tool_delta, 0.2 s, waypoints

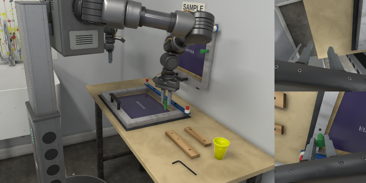R 159 507 1128, 0 100 -1, -82 0 58, 22. L -167 432 1611, 0 100 0, 1 0 -100, 40. Base. Camera 602, 1 37 93, 100 -3 0

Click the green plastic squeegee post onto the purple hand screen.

R501501504500499501478 L500500500500500500500
